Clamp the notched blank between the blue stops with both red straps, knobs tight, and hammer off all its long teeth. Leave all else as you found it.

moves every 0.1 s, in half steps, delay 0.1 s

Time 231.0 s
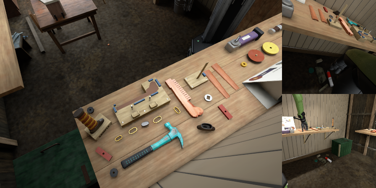C565 R584680512500600500486500401096t515488623i521606624m504606625r487607622e589575581

hold
R503498494497508497500
R504498487496520493500
R506496477492534489500
R509494469489546486500
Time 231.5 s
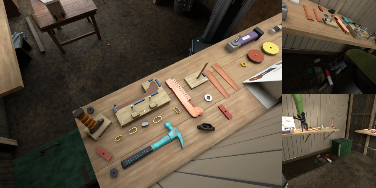C565 R585680509504600497473498404096t515488623i521606624m504606625r487607622e590577582

R512492463486554483500
R513490462485556479500
R512488463483556477500
R513486462483556477500
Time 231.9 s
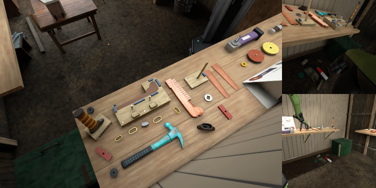C565 R588678501515597482437496422096t515488623i521606624m504606625r487607622e594585585

R513484462481556477500
R513484462481554477500
R512482463479552476500
R513480465479552476500
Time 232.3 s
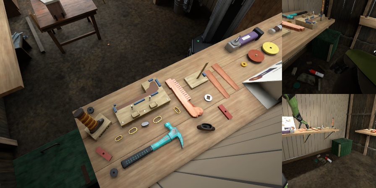C565 R590674493520590462412500453096t515488623i521606624m504606625r487607622e599594587

R513480465479554476500
R515478466478552474500
R515478469478550474500
R516476471478550474500
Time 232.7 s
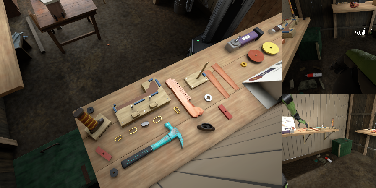C565 R593669485518579442402514489096t515488623i521606624m504606625r487607622e604603585

R515478475481544477500
R510482482485534481500
R507490490492520489500
hold
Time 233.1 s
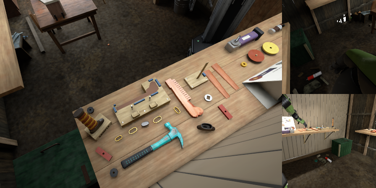C565 R595665480511570429404527511096t515488623i521606624m504606625r487607622e609610583

hold
R500500500500500500500
hold
Ri501500500r500489501
Ri502500500m501500500r500458494
Ri502500500m502500500r502437467
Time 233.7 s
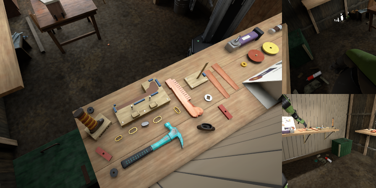C565 R595665480511570429405527512096t515488623i522605624m504606625r487598622e609610583

Rm502500500r503451448
Rr502480458
Rr501497480
Rr500499493
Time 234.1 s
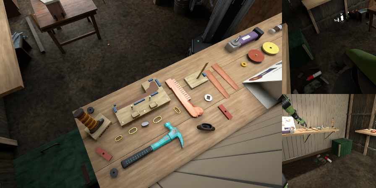C565 R595665480511570429405527512096t515488623i523606624m506606625r490540572e609610583

Rr500500495
B500500501
B500500505
B500500511
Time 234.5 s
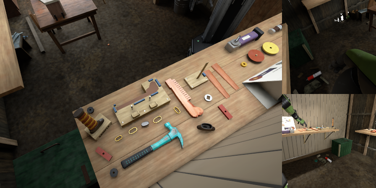C565 R595665480511570429405527512096t515488623i523606624m506606625r490540566e609610583

B500500517
B500500522
R500500497 B500500527
B500500532
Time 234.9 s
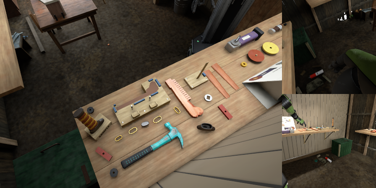C565 R600665474515570430404527507096t515488623i523606624m506606625r490540566e608610576

R502500499 B500500537
B500500541
B500500546
B500500551
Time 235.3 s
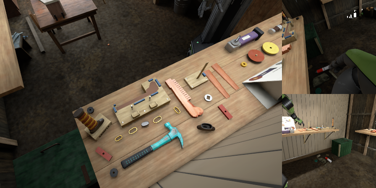C565 R611665462523570432404527496096t515488623i523606624m506606625r490540566e608610564

R502500499 B500500555
B500500559
B500500563
B500500567
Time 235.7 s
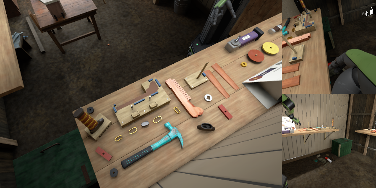C565 R629665447533570437406527480096t515488623i523606624m506606625r490540566e610611547

B500500571
B500500574
R502498499 B500500577
B500500579
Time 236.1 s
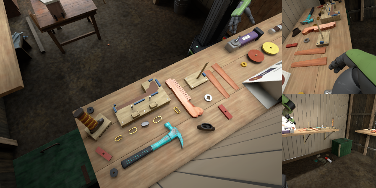C565 R656665433546570445412527461096t515488623i523606624m506606625r490540566e616611525

B500500582
B500500584
B500500586
B500500587
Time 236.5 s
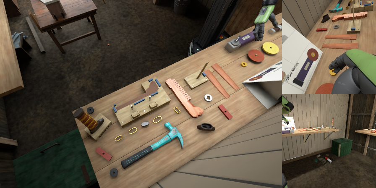C565 R689665423558570457424527442096t515488623i523606624m506606625r490540566e629611504

B500500589
B500500589
B500500591
R502500500 B500500590
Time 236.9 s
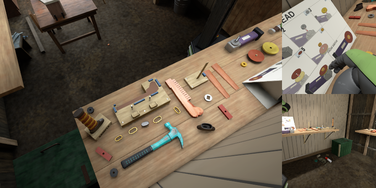C565 R727665422567570474441527424096t515488623i523606624m506606625r490540566e648611484

B500500590
B500500590
B500500589
B500500588
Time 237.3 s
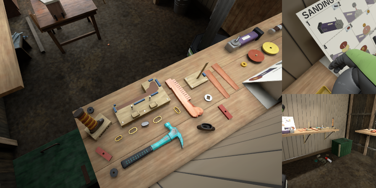C565 R764665431571570492463527411096t515488623i523606624m506606625r490540566e671611471

B500500587
B500500585
B500500583
B500500580
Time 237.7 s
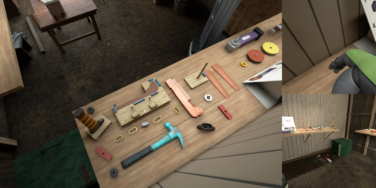C565 R792665446571570508483527405096t515488623i523606624m506606625r490540566e690611465

B500500578
B500500575
B500500572
R497500499 B500500568
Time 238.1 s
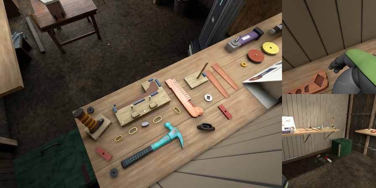C565 R817665467568570524505527404096t515488623i523606624m506606625r490540566e713611463

B500500564
B500500560
B500500556
B500500552
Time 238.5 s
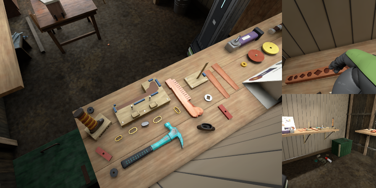C565 R835665491561570537525527407096t515488623i523606624m506606625r490540566e737611465

B500500548
B500500543
B500500538
B500500533
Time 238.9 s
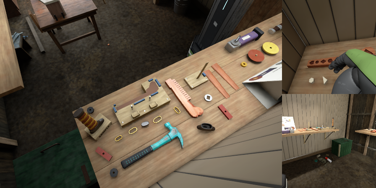C565 R844665509555570545538527412096t515488623i523606624m506606625r490540566e750611469

R500498498 B500500528
B500500523
B500500517
R498500498 B500500512
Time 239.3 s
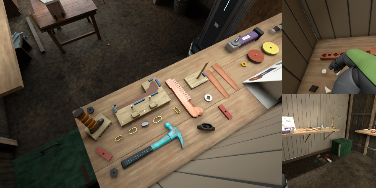C565 R848665519552570549545527415096t515488623i523606624m506606625r490540566e756610472

B500500507
R500500500 B499500502
B495500500
B489500499
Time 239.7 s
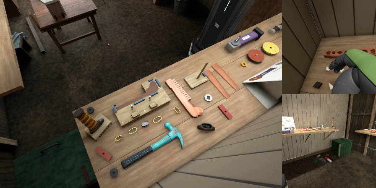C565 R849665521551570550546527416096t515488623i523606624m506606625r490540566e757610472

B483500499
B476500499
B470500499
B464500499
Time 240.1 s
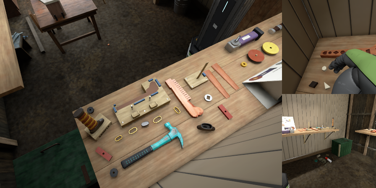C565 R843665518551570550546527415096t515488623i523606624m506606625r490540566e751610469

B459500499
B454500500
B449500500
B444500499
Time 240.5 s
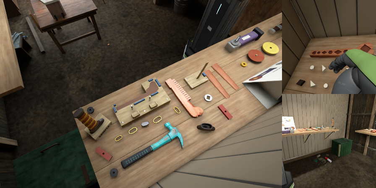C565 R826665509551570550546527415096t515488623i523606624m506606625r490540566e732610459

B440500499
B436500499
B433500499
B430500499
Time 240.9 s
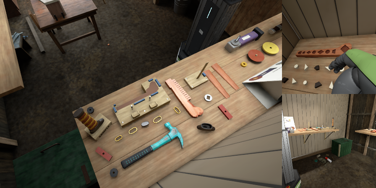C565 R806665498551570550546527415096t515488623i523606624m506606625r490540566e714610450

B428500499
B426500499
B425500498
B423500498
